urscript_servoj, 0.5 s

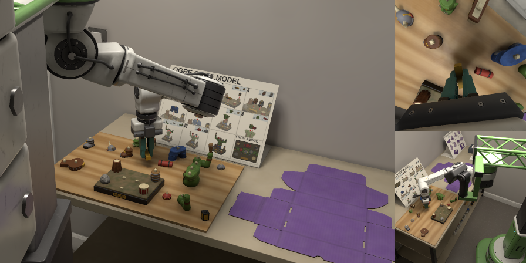R joints 68 67 -105 88 -114 76 6, 760 -133 897, 0 -1 -100, 35 -93 1, 16. Torso joints 571. Base. Camera -626 -253 1651, 90 -3 -43, 0 -100 7
servoj([1.1849, 1.1679, -1.8304, 1.5425, -1.9883, 1.3210, 0.1024])
rq_move(212)
set_torso([0.571])
set_base([0.000, 0.000, 0.0000])

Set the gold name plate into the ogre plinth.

servoj([1.3108, 1.2154, -1.9446, 1.8178, -2.0246, 1.3246, -0.0447])
rq_move(222)
set_torso([0.572])
